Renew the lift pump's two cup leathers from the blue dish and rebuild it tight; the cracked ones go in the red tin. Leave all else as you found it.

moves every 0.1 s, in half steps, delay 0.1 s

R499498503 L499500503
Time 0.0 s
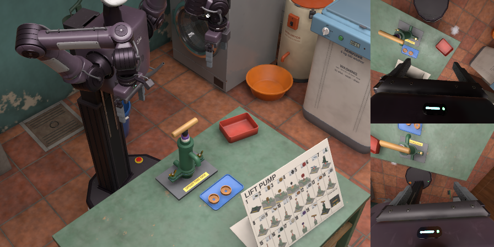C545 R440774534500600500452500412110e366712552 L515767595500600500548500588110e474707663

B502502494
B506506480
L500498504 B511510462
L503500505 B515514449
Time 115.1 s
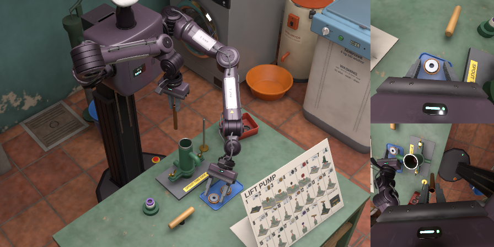C545 R474812575500600500413500548015e410721539 L509883519464570439414500551058e528795629

L499496503498500501471
hold
L499498503
hold
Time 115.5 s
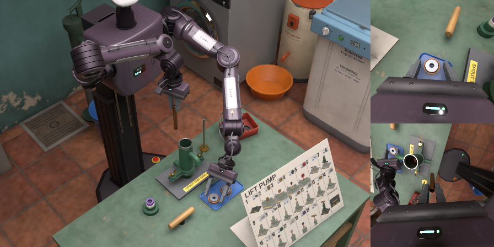C545 R474812575500600500413500548015e410721539 L509883519463569438414500551054e528796629

hold
hold
hold
hold
L500474504
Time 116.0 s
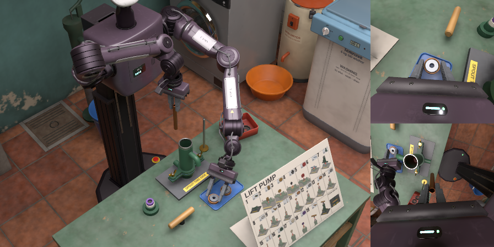C545 R474812575500600500413500548015e410721539 L509883519463569438414500551042e528796629

L501450511
L506436535
L512434561
L517434576500498500500
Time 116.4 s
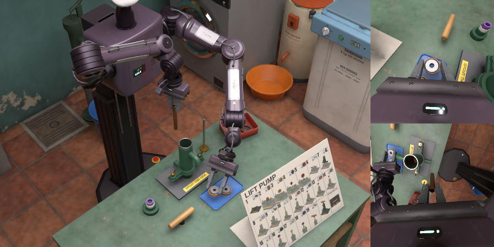C545 R474812574500600500413500548015e410721539 L511871526464570438414500551042e536787639

L516436583
L517438585
L516438583e524454582
L516438583
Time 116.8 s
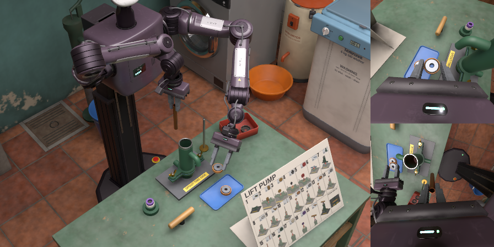C545 R474812575500600500413500548015e410721539 L515857545465570438413501550042e543777658

L516436583
L517438585
L515440586500500500500
L510442589
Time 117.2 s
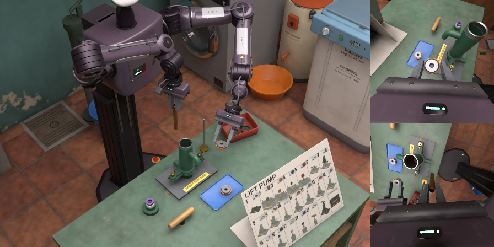C545 R474812575500600500413500548015e410721539 L519844563465570437413501549042e544770679

L501446589
L485456592503498501500
L470466593
L455478585
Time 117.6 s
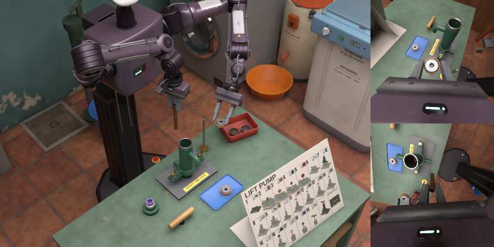C545 R474812575500600500413500548015e410721539 L517834584466570437412500548042e538768702

L449490574
L457496554
L470498535
L482500518
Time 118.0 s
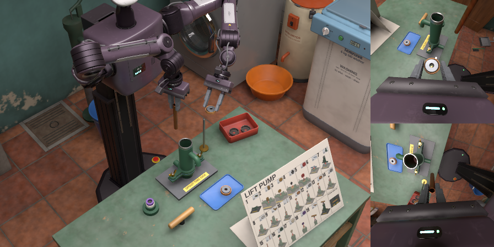C545 R474812575500600500413500548015e410721539 L508832596466570437413500549042e532772714

L488500508500500500500
hold
L496498502
hold
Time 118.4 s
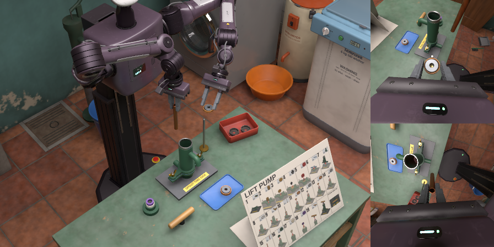C545 R474812575500600500413500548015e410721539 L507833597465570438413500549042e531772716

hold
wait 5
L496498500
L495498498
hold
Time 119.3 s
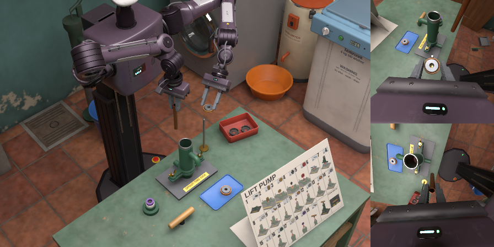C545 R474812575500600500413500548015e410721539 L507833597465570437413500548042e531772716

hold
hold
L485502478
L475506459e532480447
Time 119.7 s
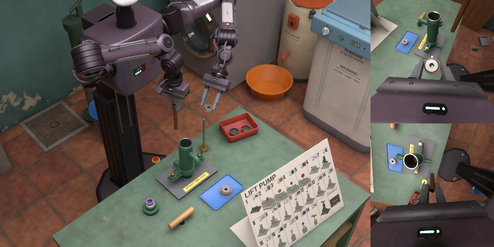C545 R474812575500600500413500548015e410721539 L506833595465570437413500548042e532772713

L475512459
L481516469
L488524486498500501500
L495528498
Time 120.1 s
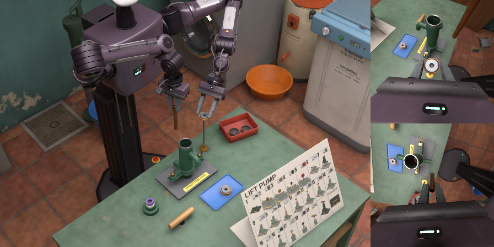C545 R474812574500600500413500549015e410721539 L502837588465570438413500549042e537770704

L497534504
L499542503
L498564501
L497586499
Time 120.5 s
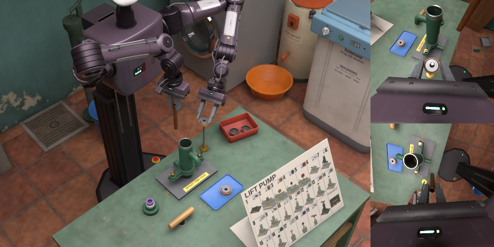C545 R474812575500600500413500548015e410721539 L502848589465569437413500549042e539773702

L497596499e516524461
L496598502
L499594503e508544467
L497588504e503554470
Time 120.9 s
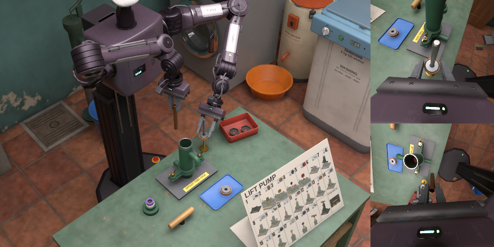C545 R474812575500600500413500548015e410722539 L502870588465569437413500549042e541781694

L496568502
L498544501
L498524501
L497512499500500500515
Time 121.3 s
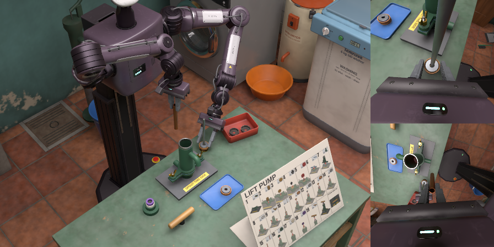C545 R474812575500600500413500548015e410721539 L502881588465569437413500549042e541787691

L498504501
L498500501
hold
hold
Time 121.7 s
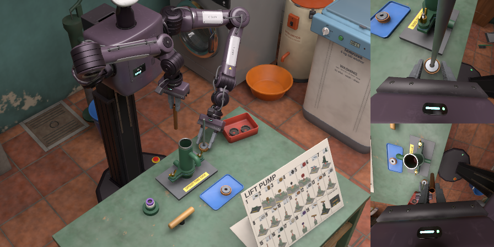C545 R474812575500600500413500548015e410721539 L502882589465569437413500549058e542787690

hold
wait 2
L508488521
L519478540
L531472545
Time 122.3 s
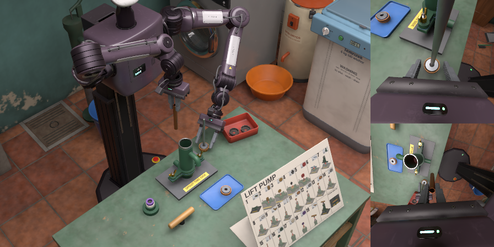C545 R474812575500600500413500548015e410721539 L504881591465569437413500549057e540785696

L541470538
L553470508502498499500
L562470472502494499500
L566472443500494500500
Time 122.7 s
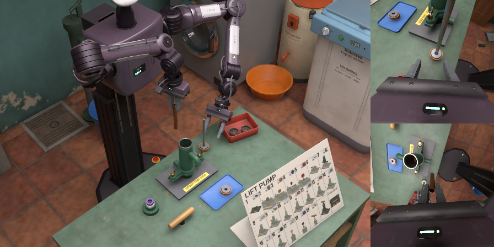C545 R474811575500600499413500548015e410721539 L514874596466570437412500547057e539781701

L558478427500494500500e522492440
L539486412499492498500
L521496403501490497500
L507504401502492499500
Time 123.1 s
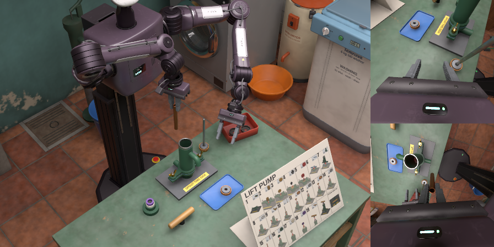C545 R474812575500600500413500549015e410721539 L526871579470570435409500542057e543781686

L496508400500492500500
L492512402499492498500
L494512401499492498500
L495510407499492498500
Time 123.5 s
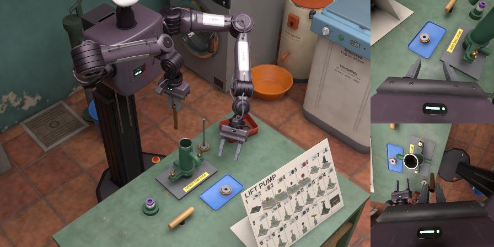C545 R474812575500600500413500548015e410721539 L526873556473570434407500537057e544786666

L494508419499494498500
L495506440500496500500
L495504462500496500500
L497502481
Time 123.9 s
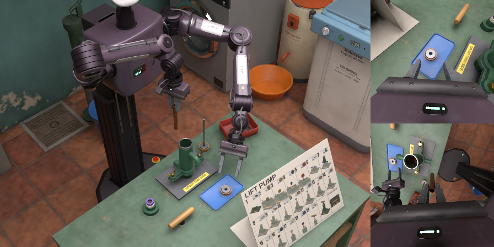C545 R474812575500600500413500548015e410721539 L525875540476570433406500534057e541789653

L497500490
hold
hold
hold
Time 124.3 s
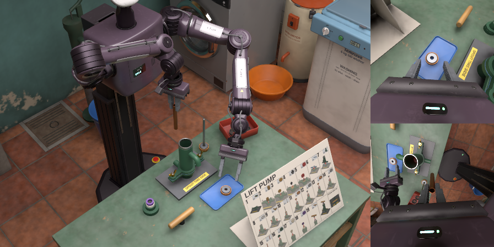C545 R474812575500600500413500548015e410721539 L525875537477570432406500533057e540790652

L498498501
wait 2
L493512481
L486526462
L484530463
L489526474
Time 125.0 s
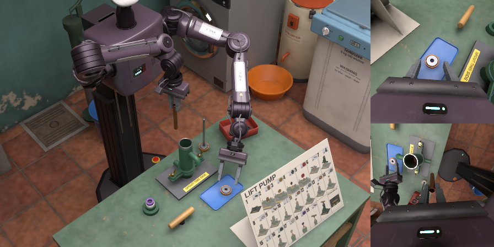C545 R474812575500600500413500548015e410721539 L523879532476570433406500533057e537794645

L493518486
L496510495
hold
hold
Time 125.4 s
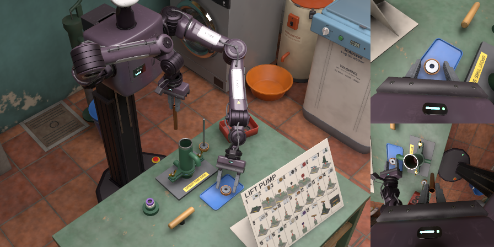C545 R474812575500600500413500548015e410721539 L522883529477570432406500533057e535796642

L498498501500500500471
hold
hold
hold
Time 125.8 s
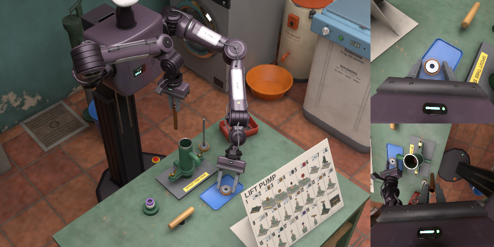C545 R474812575500600500413500548015e410721539 L522883529477570432406500533043e535796642

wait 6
L500498504
hold
hold
hold
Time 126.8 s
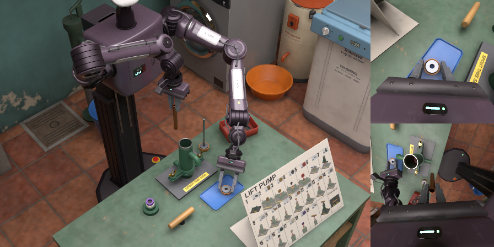C545 R474812575500600500413500548015e410721539 L522883529477570432406500533043e535796642

L497474504
L496446511
L493428532498502501500e526454539
L486424558500506500500
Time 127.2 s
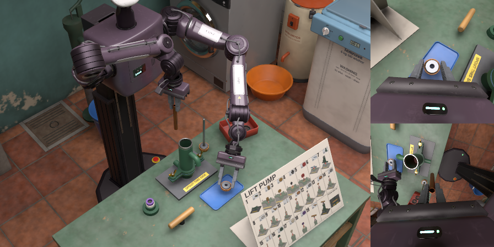C545 R474812574500600500413500548015e410721539 L522873532476570432406500533043e539789647

L481422571500506500500
L481424576501506502500
L481426579501508502500
L481426576500508500500
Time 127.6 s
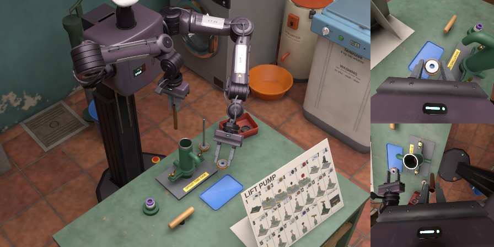C545 R474812575500600500413500548015e410721539 L518857549473570434407500538043e544779665

L481426576500506500500
L480424577501506502500
L478426578501508502500
L479428579500508500500
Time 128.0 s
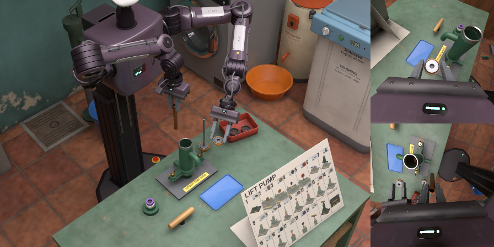C545 R474812575500600500413500548015e410721539 L514840566470570435409500542043e544772684

L480440586500508500500
L476454592501508502500
L475476595501506502500
L477496589500506500500
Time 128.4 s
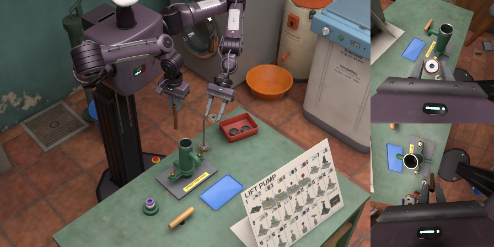C545 R474812575500600500413500548015e410721539 L510831586467569436411500546043e537771705

L482506569500506500500
L488508544
L492508524
L495504512
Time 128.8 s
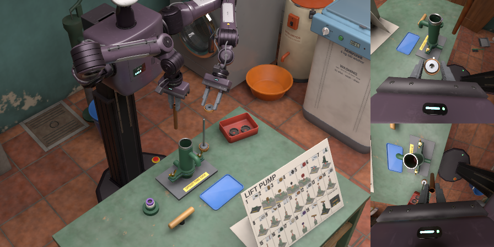C545 R474812575500600500413500548015e410721539 L507832597465569437412500548043e531773716

L496502506
L496500502500502500500
hold
L498498501500500500500
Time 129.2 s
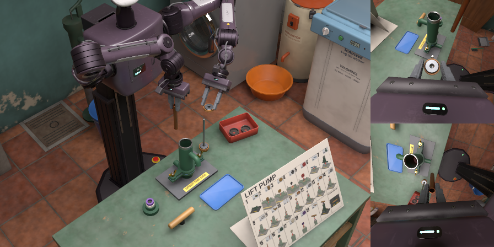C545 R474812575500600500413500548015e410721539 L507833597465569437413500549043e531774716

hold
hold
L496498500
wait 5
L496498497
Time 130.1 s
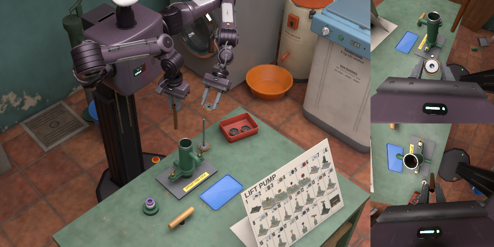C545 R474812575500600500413500548015e410721539 L507833598465569437413500549043e530774716

hold
hold
hold
L483502479
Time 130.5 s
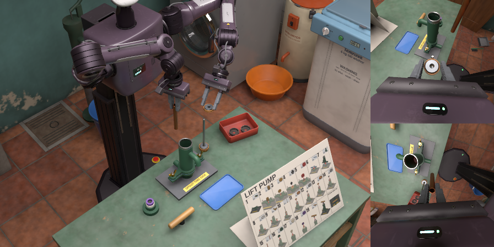C545 R474812575500600500413500548015e410721539 L507833597465569437413500549043e531774716

L472504460e532482451
L473510458e530484447
L479514466
L487520482
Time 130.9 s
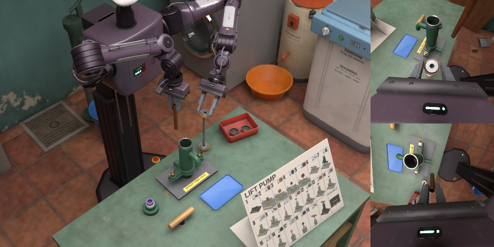C545 R474812575500600500413500548015e410722539 L502835589465570438413500549043e537771706

L494526496
L496530502
L496536502
L498556501
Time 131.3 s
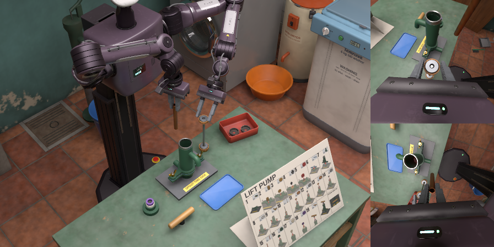C545 R474812575500600500413500548015e410722539 L502842588465569437413500549043e538773703

L497578499
L498590501
L496594502
L496592502e510532462
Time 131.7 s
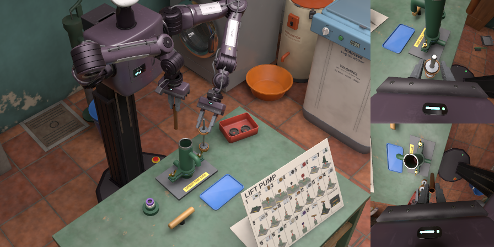C545 R474812575500600500413500548015e410722539 L502862588464569437413500549043e540780698

L498584501e509528464
L498564501e507524472
L496542502
L496520502
